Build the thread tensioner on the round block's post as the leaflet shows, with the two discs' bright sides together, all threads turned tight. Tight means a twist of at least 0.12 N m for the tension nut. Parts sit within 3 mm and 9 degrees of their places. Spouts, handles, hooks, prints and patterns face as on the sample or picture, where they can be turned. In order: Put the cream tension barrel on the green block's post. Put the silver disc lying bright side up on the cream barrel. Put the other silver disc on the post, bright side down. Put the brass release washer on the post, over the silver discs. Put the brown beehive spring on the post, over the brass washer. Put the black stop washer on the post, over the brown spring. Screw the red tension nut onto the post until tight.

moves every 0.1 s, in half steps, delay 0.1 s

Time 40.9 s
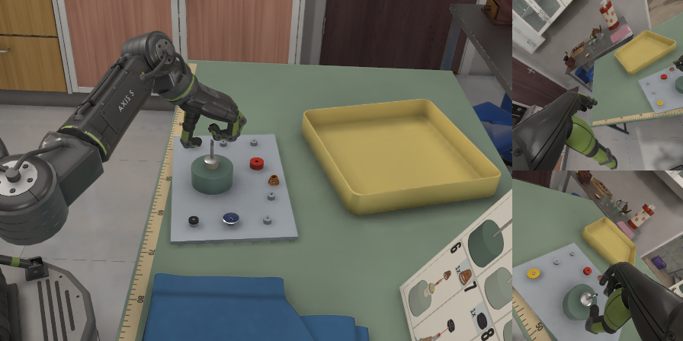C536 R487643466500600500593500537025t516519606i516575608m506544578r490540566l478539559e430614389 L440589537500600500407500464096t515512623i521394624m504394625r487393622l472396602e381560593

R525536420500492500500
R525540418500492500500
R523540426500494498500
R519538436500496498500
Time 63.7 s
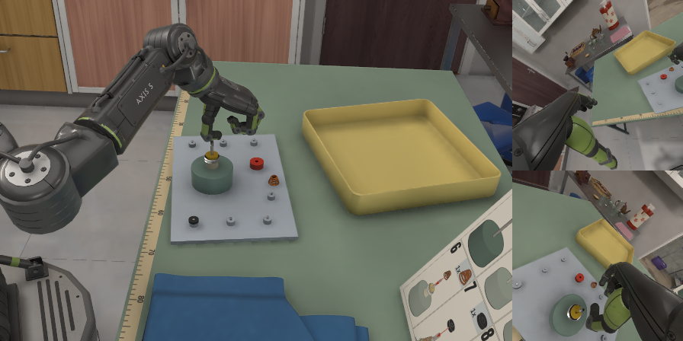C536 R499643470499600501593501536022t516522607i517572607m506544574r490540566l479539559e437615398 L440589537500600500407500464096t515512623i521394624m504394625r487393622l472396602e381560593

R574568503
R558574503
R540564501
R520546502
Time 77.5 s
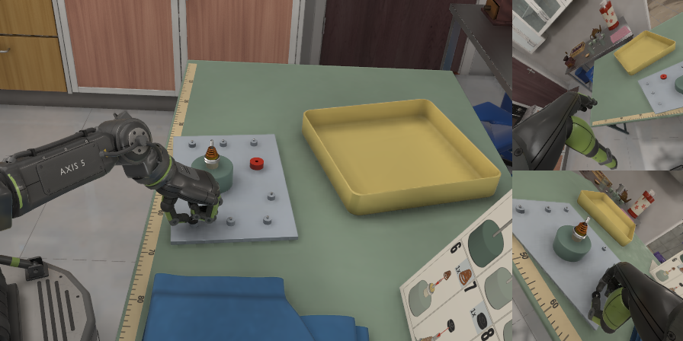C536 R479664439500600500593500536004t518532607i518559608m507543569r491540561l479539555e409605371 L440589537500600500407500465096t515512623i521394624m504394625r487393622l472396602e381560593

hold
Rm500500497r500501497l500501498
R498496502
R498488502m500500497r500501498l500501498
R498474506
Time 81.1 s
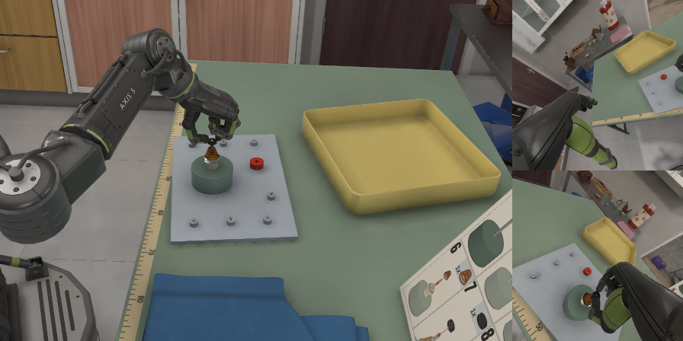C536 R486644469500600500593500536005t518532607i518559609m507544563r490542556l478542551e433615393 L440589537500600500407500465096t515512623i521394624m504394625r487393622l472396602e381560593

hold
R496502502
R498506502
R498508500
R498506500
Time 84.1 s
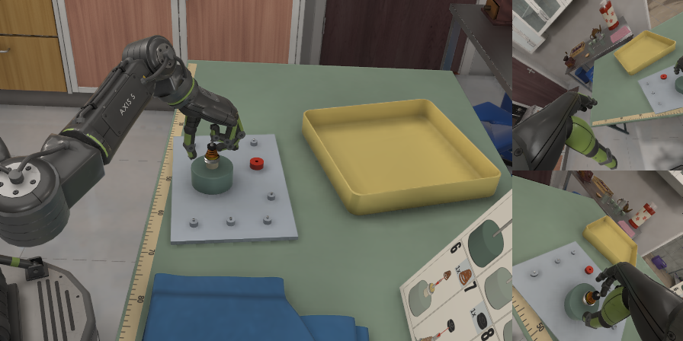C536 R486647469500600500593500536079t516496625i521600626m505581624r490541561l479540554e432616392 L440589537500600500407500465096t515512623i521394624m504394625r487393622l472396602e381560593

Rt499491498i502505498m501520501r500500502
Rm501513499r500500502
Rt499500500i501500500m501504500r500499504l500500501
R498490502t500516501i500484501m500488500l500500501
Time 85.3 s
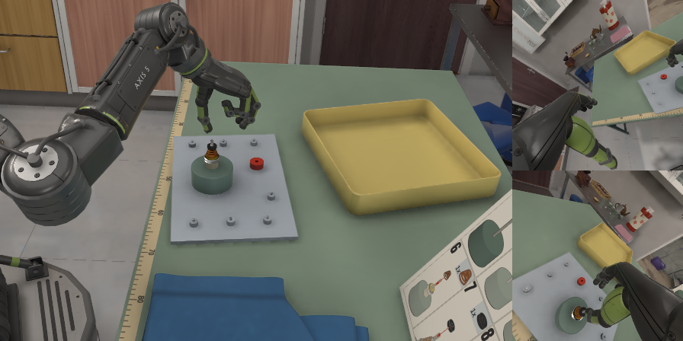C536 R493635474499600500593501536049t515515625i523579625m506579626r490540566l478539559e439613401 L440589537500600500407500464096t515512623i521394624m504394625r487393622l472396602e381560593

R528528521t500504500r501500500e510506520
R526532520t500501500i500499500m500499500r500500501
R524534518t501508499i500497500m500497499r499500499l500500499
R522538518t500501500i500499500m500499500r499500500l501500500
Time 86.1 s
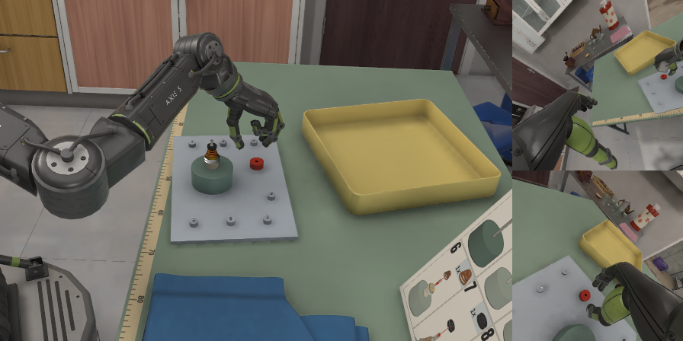C536 R504652482499600500593501536036t515522624i524573625m506573625r490540566l478539560e442619409 L440589537500600500407500465096t515512623i521394624m504394625r487393622l472396602e381560593

R506528506
R500516502
R498506500
hold
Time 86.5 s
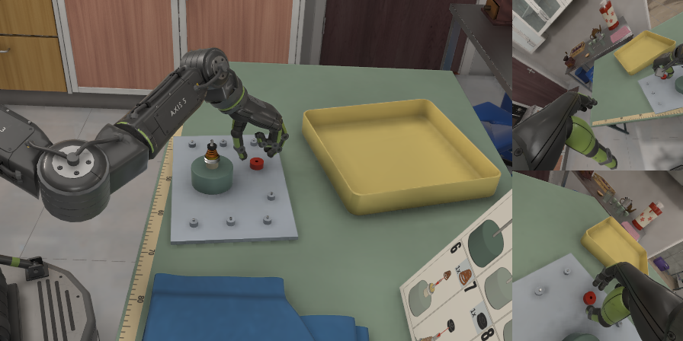C536 R506656483499600500593501536038t515521624i523573625m506573625r490540567l478539560e442621410 L440589537500600500407500465096t515512623i521394624m504394625r487393622l472396602e381560593

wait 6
R500508502
R500520500
R498524500
R498520500
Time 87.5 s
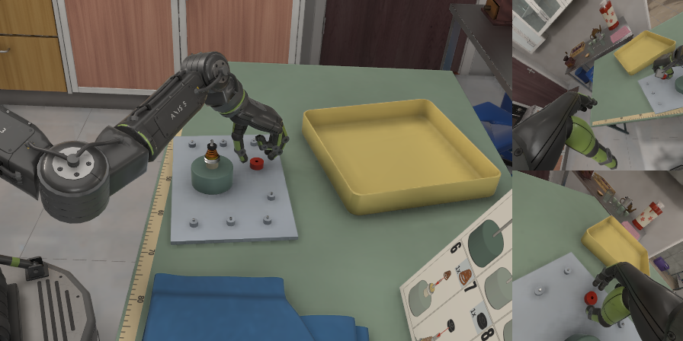C536 R506659483499600500593501536038t515521624i523573625m506573625r490540567l478539560e441623410 L440589537500600500407500465096t515512623i521394624m504394625r487393622l472396602e381560593

R498512502
hold
hold
hold
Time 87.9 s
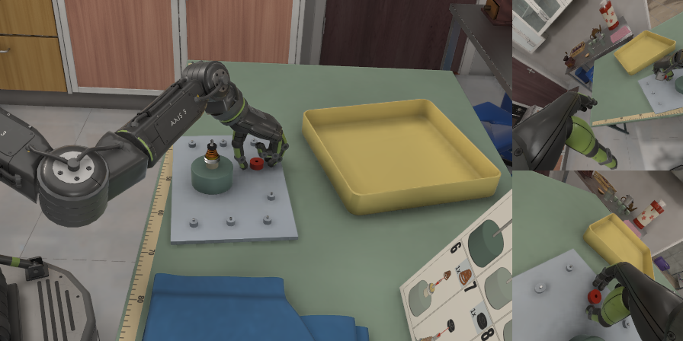C536 R506662483500600500593500536038t515521624i523573625m506573625r490540567l478539560e441624410 L440589537500600500407500465096t515512623i521394624m504394625r487393622l472396602e381560593

hold
Rt500504500i500496500m500495500
hold
Rt500504500i500496500
Rt500503500i500496500m500495500
Rt500503500i500496500m500495500
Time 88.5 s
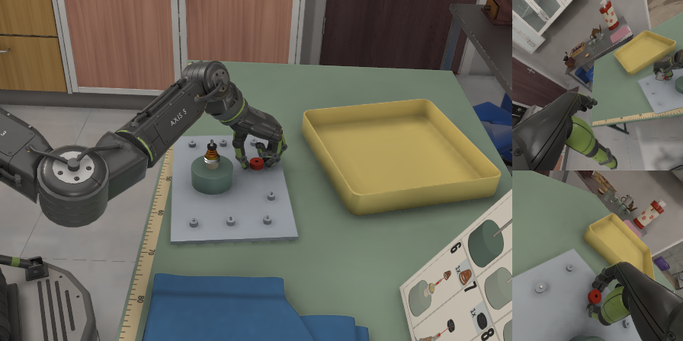C536 R506662483500600500593500536028t516525624i523569625m506568625r490540567l478539560e441624410 L440589537500600500407500465096t515512623i521394624m504394625r487393622l472396602e381560593

Rt499503500i500496500
Rt499503500i500496500m500495500
Rt500501500i500496500m500498500
Rt500499500i500495500m500501500
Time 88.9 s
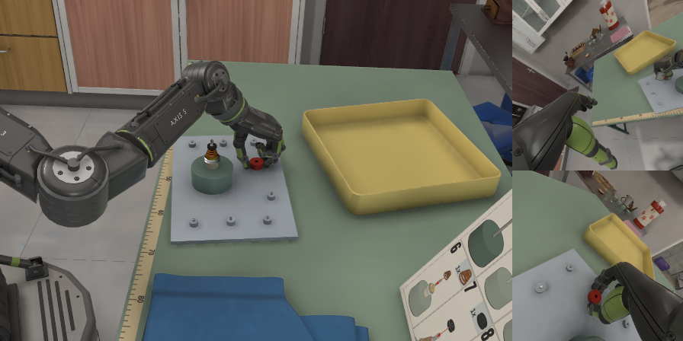C536 R506662483500600500593500536022t515526624i523564625m506564626r490540567l478539560e441624410 L440589537500600500407500465096t515512623i521394624m504394625r487393622l472396602e381560593

Ri500495500m500501500
Rt500503499i500500499m500498499r500500499
Rt501510498i500499499m500495498r500500498l501500498
Rt501511498r500500497
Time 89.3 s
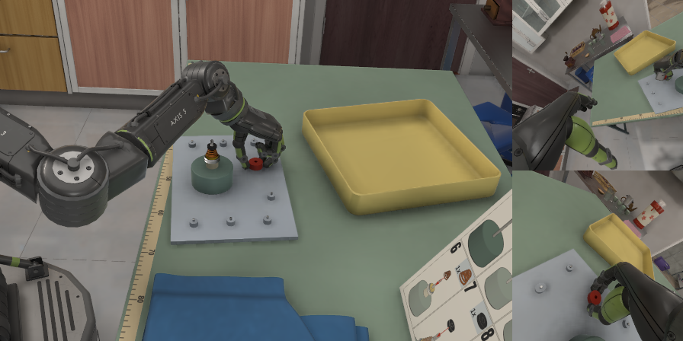C536 R506662483500600500593500536021t515526624i524563625m506563625r490540566l478539560e441624410 L440589537500600500407500465096t515512623i521394624m504394625r487393622l472396602e381560593

Rt501508499i499497500m500496499r500500497l501500497
Rt500508499i499496499m500495499r500500497
Rt500509498i499494498m500494498r500500497l501500497
Rr500500497
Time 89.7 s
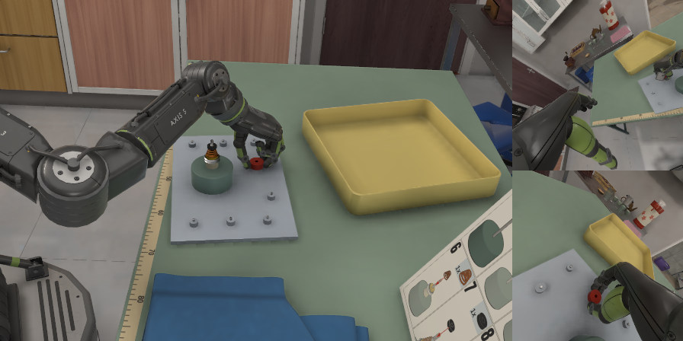C536 R506662483500600500593500536020t515527624i523562625m506563625r490540562l479539556e441624410 L440589537500600500407500465096t515512623i521394624m504394625r487393622l472396602e381560593

Rt501510497i499496499r500500497l500500498
Rr500500497l500500498
R498494500t501511497l500500498
R498486500i500495498r500501497l500501498
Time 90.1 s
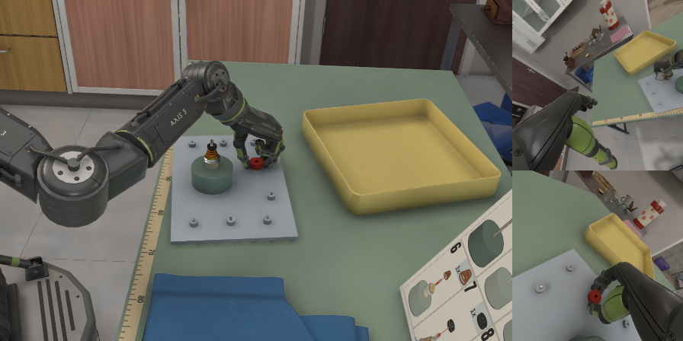C536 R506662483499600500593501536020t516528624i523563625m506563625r490540559l479539553e441624410 L440589537500600500407500465096t515512623i521394624m504394625r487393622l472396602e381560593

R496472500l500501498
R492460498t500511497
R480446492t500512497i499495499r500501499l500501499
R462434483m500494498
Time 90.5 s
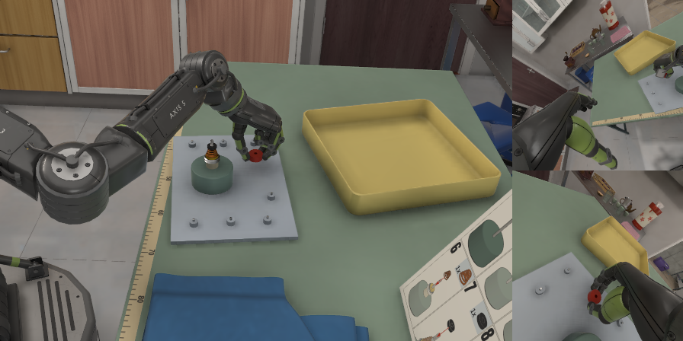C536 R504654482500600500593500536020t515528624i524562625m506563625r490541557l478541552e441621409 L440589537500600500407500465096t515512623i521394624m504394625r487393622l472396602e381560593

R448424477t501512497r499502499l500501499e489466460
R439418471t501513496i499494498m499493497
R435426469
R435442469t501513497
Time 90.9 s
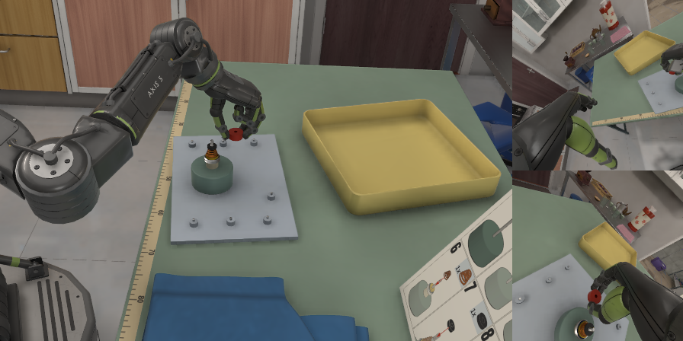C536 R492638476500600500593500536019t515528624i524562625m506563625r490542556l478542551e439614400 L440589537500600500406500465096t515512623i521394624m504394625r487393622l472396602e381560593

R444466473
R460490481500500502500
R478504488
R492508494
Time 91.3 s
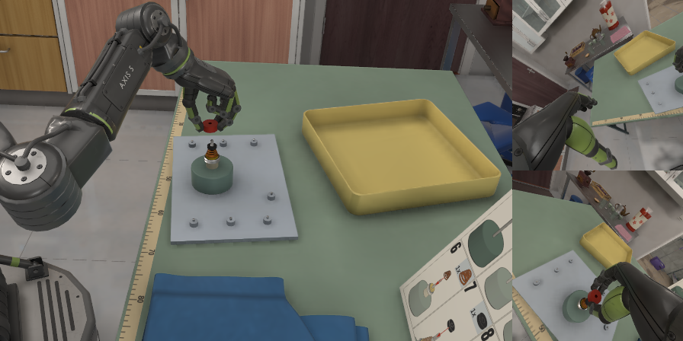C536 R483635471500600500593500536019t515528624i524562625m506562625r490543556l478542551e435612394 L440589537500600500407500465096t515512623i521394624m504394625r487393622l472396602e381560593

R500506498
R502504500
hold
R498500500
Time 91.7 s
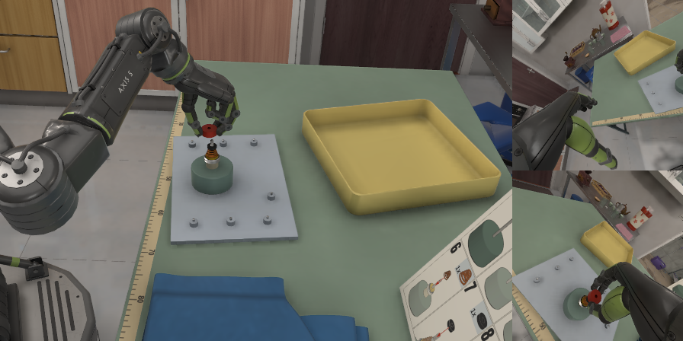C536 R484636471500600500593500536019t515528624i524562625m506562625r490543556l478542551e435613394 L440589537500600500407500465096t515512623i521394624m504394625r487393622l472396602e381560593

hold
hold
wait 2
R500502498
R502506498
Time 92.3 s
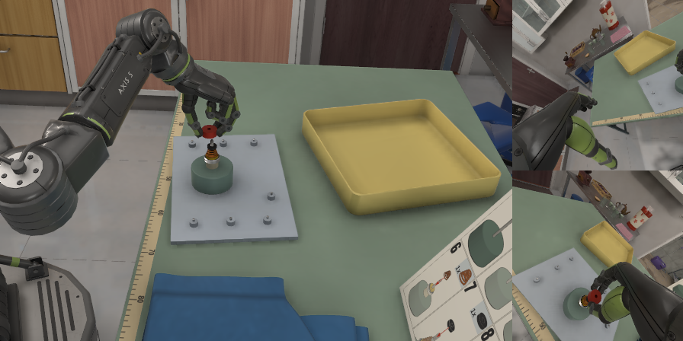C536 R484637470500600500593500536019t515528624i524562625m506562625r490543556l478542551e434613394 L440589537500600500407500465096t515512623i521394624m504394625r487393622l472396602e381560593

R504506498
R502504498
R502502498
R500502500
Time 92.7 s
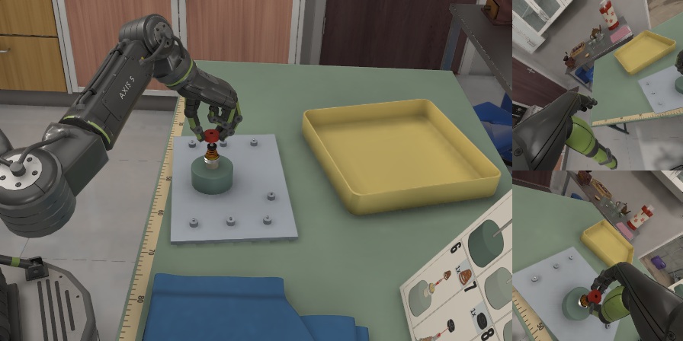C536 R485639470500600500593500536019t515528624i524562625m506562625r490543556l478542551e434613393 L440589537500600500407500465096t515512623i521394624m504394625r487393622l472396602e381560593

R498502502
R496504502
hold
R498498500
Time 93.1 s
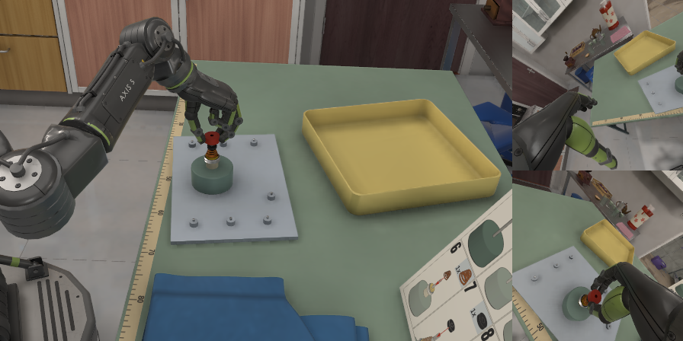C536 R485640470500600500593500536019t515528624i524562625m506562625r490543556l478542551e434614393 L440589537500600500407500465096t515512623i521394624m504394625r487393622l472396602e381560593

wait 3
R498500502
R498504502
R498504500
R498502500
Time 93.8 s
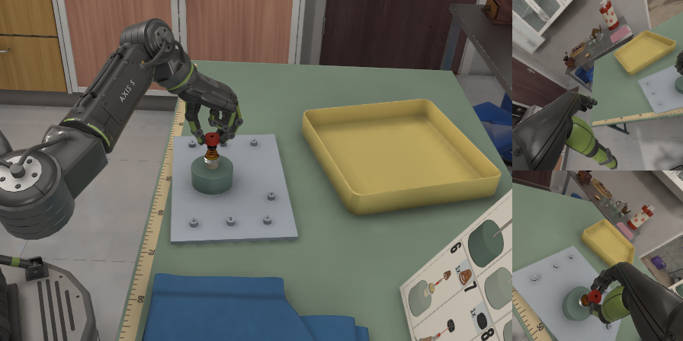C536 R485640470500600500593500536019t515528624i524562625m506562625r490543556l478542551e434614393 L440589537500600500407500465096t515512623i521394624m504394625r487393622l472396602e381560593

hold
hold
hold
R498502500500520500500t500513497
R498502500500544500500t500512497i499495499m501495499
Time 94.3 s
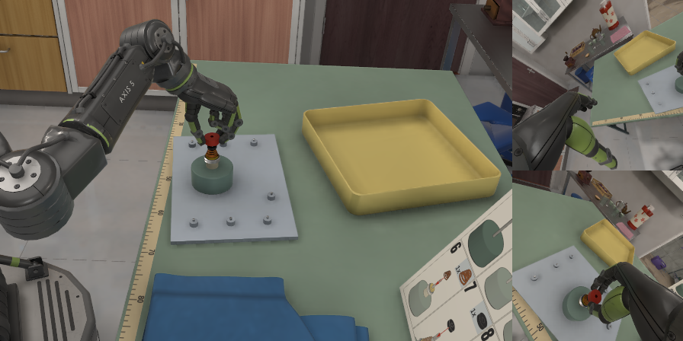C536 R485640470500600500595500531019t515528624i524562625m506562625r490543556l478542551e434614394 L440589537500600500407500465096t515512623i521394624m504394625r487393622l472396602e382560593

R498502502500568500500t500511497
R500502502500588500500i499496499e539506563
R500504500500598502500t501510497e543494573
R498504500500596502500m499495498e541462567
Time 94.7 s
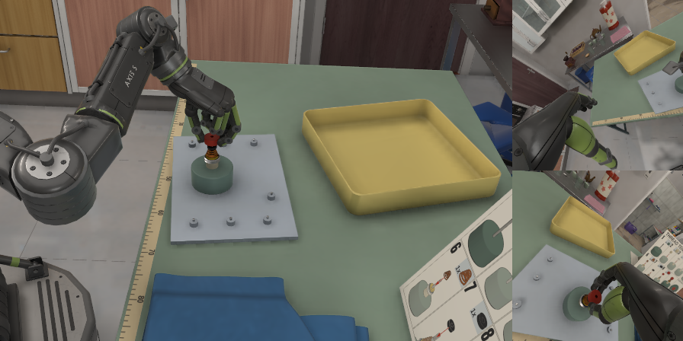C536 R485640469500600501596501472020t514527624i524561625m507562625r490543556l478542551e441615406 L440589537500600500407500465096t515512623i521394624m504394625r487393622l472396602e382560593

R498504502498586500500t502511498e535422551
R498504500498576500500i499497499e529400545
R498504498500576502500e519398550 Le498500500
R498504496500586502500e515408564
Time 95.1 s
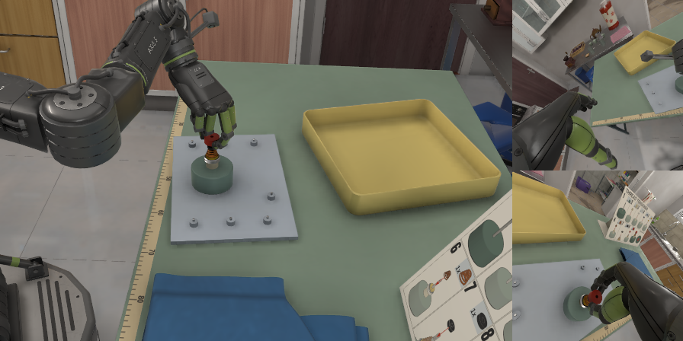C536 R485640470500600501564500423019t514527624i523562625m506562625r490543556l478542551e447596416 L440589537500600500407500464096t515512623i521394624m504394625r487393622l472396602e381560593

R500502496500596500500e511420574
R500502496500600500500e505436570
R500502496500594500500e503454566
R500502496500576500500e501468552
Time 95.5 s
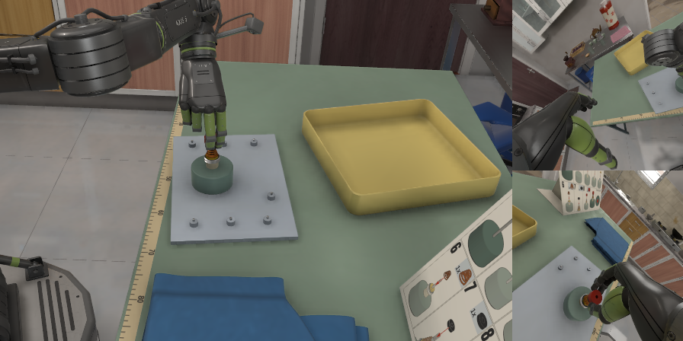C536 R485640470500600500500500400020t514527624i523561625m506562625r490543556l478542551e449582430 L440589537500600500407500464096t515512623i521394624m504394625r487393622l472396602e381560593

R500502496500554500500e499480534
R500502496500528500500t504511498m500496499
hold
hold
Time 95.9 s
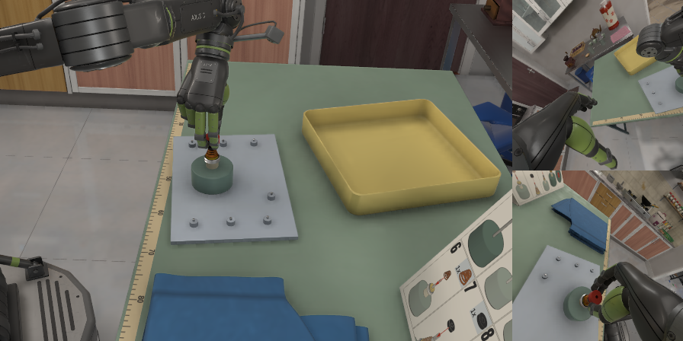C536 R485640470500600500476500403020t514527624i523561625m506562625r490543556l478542551e448579435 L440589537500600500407500465096t515512623i521394624m504394625r487393622l472396602e381560593

Rt503510498i500498500e500496504
R500502496500496500500t501504499i500499500m500498500e496486502
R500502496500476500500t500499500i500501500m500501500e494478498
R500502498498454500500t500497500i500503500m500503500
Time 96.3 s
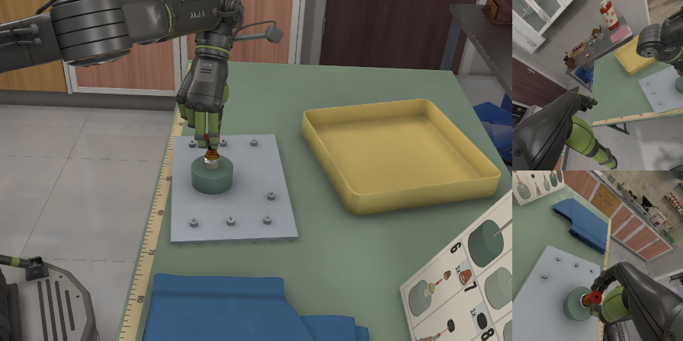C536 R485640470500600500483500401021t514526625i523562625m506562625r490543556l478542551e448576435 L440589537500600500407500465096t515512623i521394624m504394625r487393622l472396602e381560593

R500502498498426500500t500496500i500505500m500505500
R500500500500404500500t500496500i500507500m500507500r500498502l500499501e485480448
R496496500500394500500r500498506l501498505
R494496502500392500500i500504500r500500505l500499504
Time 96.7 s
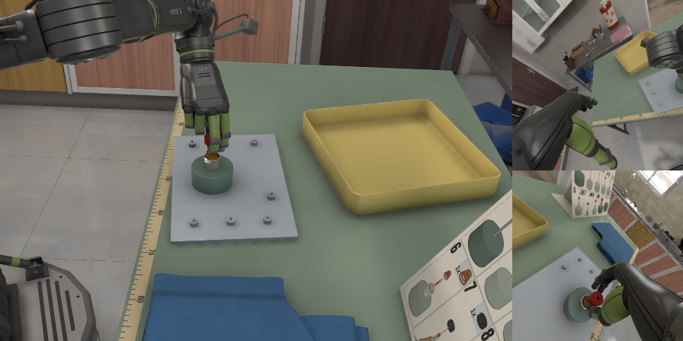C536 R486641469500600500546500411032t514521625i523568625m506569625r490541558l478540552e445572424 L440589537500600500406500465096t515512623i521394624m504394625r487393622l472396602e381560593

R496496504500392500500t501501499r500500504l500500505
R498496504500392500500t501502500r500500502l501499504
R496496502500394500500r500500502l501499504
R496498502500394498500r500500502e458526407
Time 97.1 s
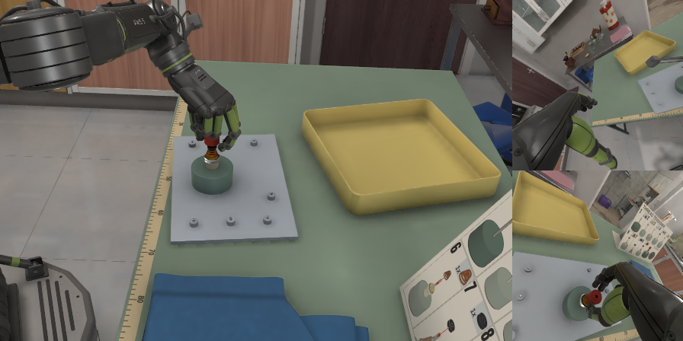C536 R485641470499600500596501471033t515523624i523570625m506570625r490541563l479539558e439575405 L440589537500600500407500465096t515512623i521394624m504394625r487393622l472396602e381560593

R496498500502396498500r500500502
R496496500502402500500r500500502
R498496500500410500500
R500496500500418498500r500500501e477518468
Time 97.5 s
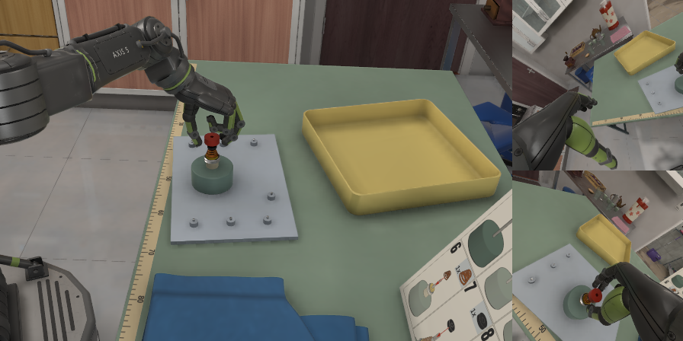C536 R485641470500600499590501543032t515523625i523570625m506570625r490541565l479539559e430582391 L440589536500600500407500465096t515512623i521394624m504394625r487393622l472396602e381560593

R500498500500424498500r500499501
R500498500500426498500
R500498500500426500500e506534496
R500498500500422500500e518548508
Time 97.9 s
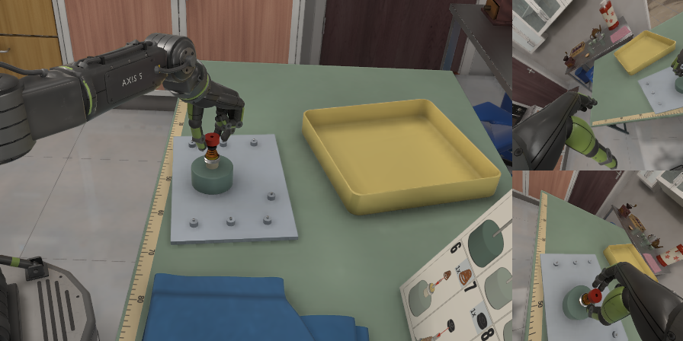C536 R485640470500600500553500585032t515523625i523570625m506570625r490540566l479539559e429586388 L440589537500600500407500465096t515512623i521394624m504394625r487393622l472396602e381560593

R498500498498416500500e526550520
R498502498498408498500
R496500500498400498500
R496498502498396500500
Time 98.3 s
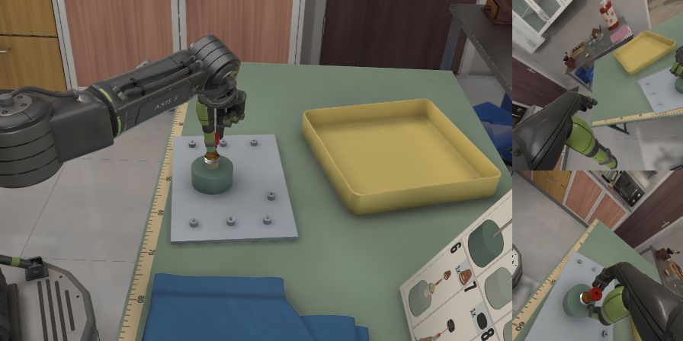C536 R485641469500600499488501599032t515523625i523570625m506570625r490540566l479539559e437594395 L440589537500600500407500464096t515512623i521394624m504394625r487393622l472396602e381560593

R496498502498394500500
R496498502500392500500e550496597
R498498500498390500500
R498496500498392498500e534486603
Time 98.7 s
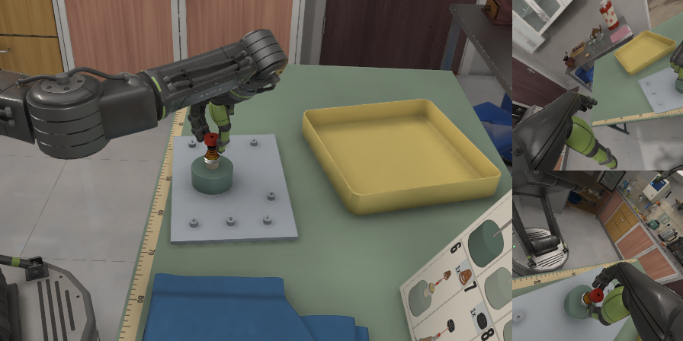C536 R485641469500600501421499561032t515523625i523570625m506570625r490540566l479539559e447594415 L440589537500600500407500464096t515512623i521394624m504394625r487393622l472396602e381560593

R498498500496402498500
R498496498496414498500e515476578
R498498498496420498500e505452568
R500496496498416498500e499436568
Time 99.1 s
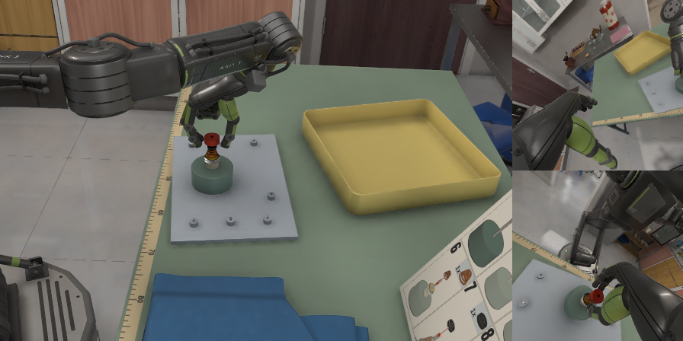C536 R485641469499600501400499499032t515523625i523570625m506570625r490540566l479539559e450589431 L440589537500600500406500465096t515512623i521394624m504394625r487393622l472396602e381559593

R500494496498410498500e495442560
R500494498498420498500
R500496500498436500500
R500498500500462500500e498490512
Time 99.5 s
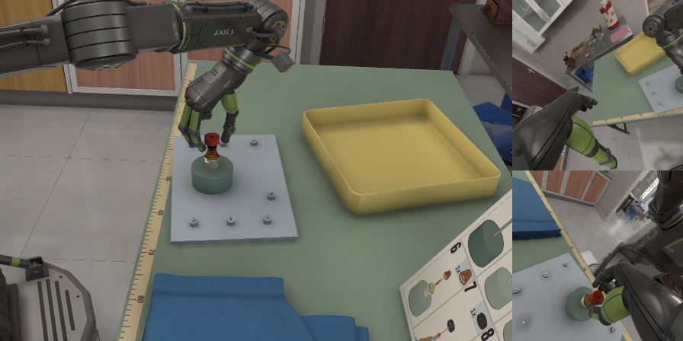C536 R485641469500600500419500442032t515523625i523570625m506570625r490540566l479539559e449580439 L440589537500600500407500465096t515512623i521394624m504394625r487393622l472396602e381560593

R498498500500486500500
hold
hold
R494498504t500504500i500498500m500497500
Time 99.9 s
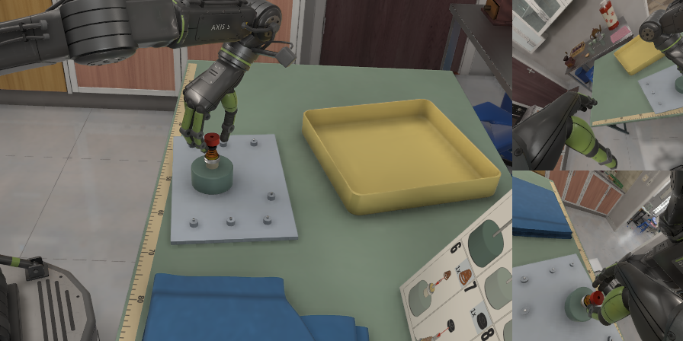C536 R485641469500600500420500440032t515523625i523570625m506570625r490540566l479539559e449579440 L440589537500600500407500465096t515512623i521394624m504394625r487393622l472396602e381559593

R490498508500504500500t500506500i500497500m500496500
R492496508500516500500i500497500m500496500
R496498504500532500500t500500499i500497500m500495500
R498498500500564498500t499499499i500497500m500496500
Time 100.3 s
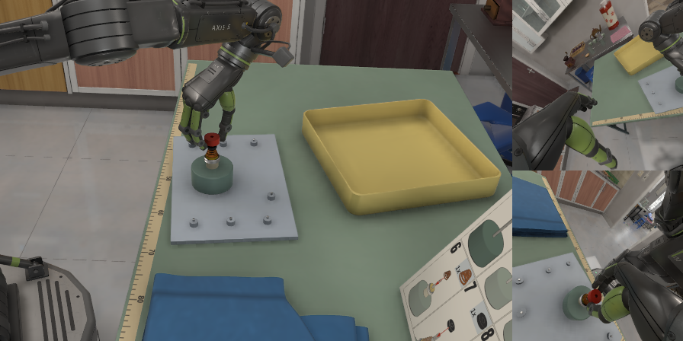C536 R484641471500600500414500450025t516526625i523567625m506566625r490540566l479539559e449580440 L440589537500600500407500465096t515512623i521394624m504394625r487393622l472396602e381559593

R498498498502592498500i501497500m500495500e503514470
R498498500502606500500i500497500m500495500
R500498500502610500500t500499500i500496500m500498500
R500500500502610500500m500501500e488520408
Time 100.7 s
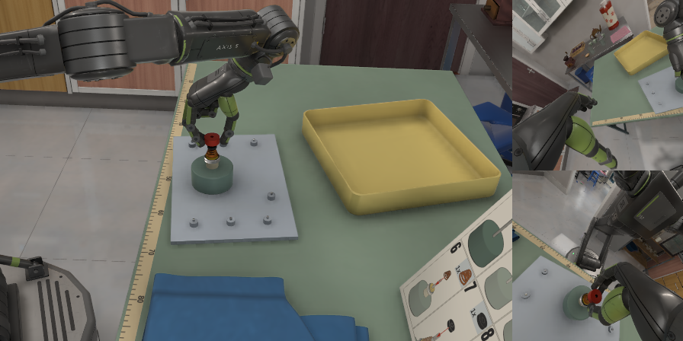C536 R484641471500600500402500520023t515525624i524564625m506562626r490540566l479539559e449583430 L440589537500600500407500465096t515512623i521394624m504394625r487393622l472396602e381560593

R500498500502612500500t500502500i500501500m500498499
R502498498502612498500t501506499i500499499m500496498r500500499l500500499e466514389
R502496500502610498500t501511498i499497499m500493498r500500497l501500497
R502496498502610498500t501510498i499495499
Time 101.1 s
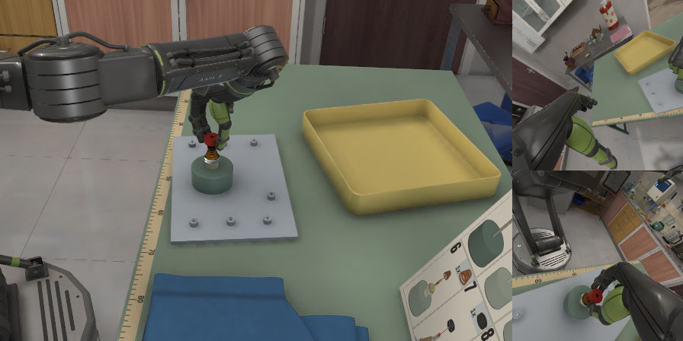C536 R484641470499600499448501585021t515527624i524564625m506563626r490540565l479539558e442586407 L440589537500600500407500465096t515512623i521394624m504394625r487393622l472396602e381560593

R500496498504608498500m500492497r500500497e444484413
R500496498504600498500t500508498i499494498r500500497l501500498
R498494498502592498500l500500498
R498494498502582498500t499508498r500500497l500500498
